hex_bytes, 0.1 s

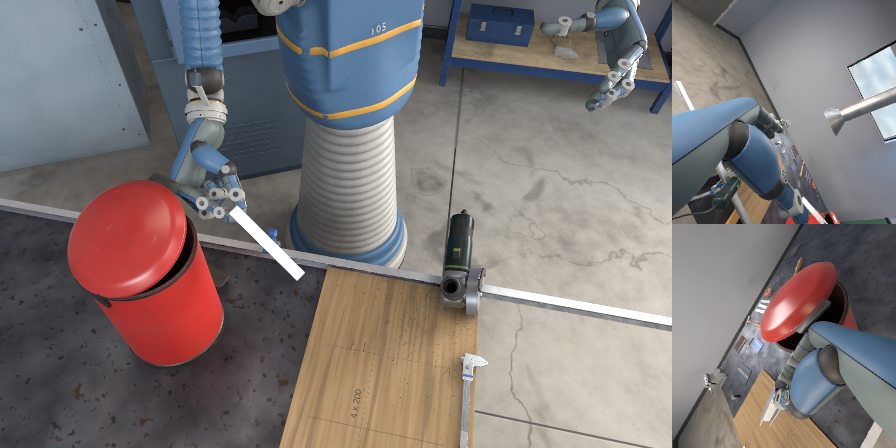R -224 811 667, 63 38 -68, -76 50 -42, 0, tips 26 47 197, 33 71 196, 11 72 102, -19 64 101. L 512 607 936, -88 7 -46, -47 -25 85, 154, tips 26 17 196, 37 -167 199, 7 -168 200, -22 -169 194. Camera 2071, 0 78 62, 100 0 0

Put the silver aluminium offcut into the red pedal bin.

8E97F97D97E380E7F3FFF800800800800800800800800800800800800800800800800800800000800800800800800800800800800800800800
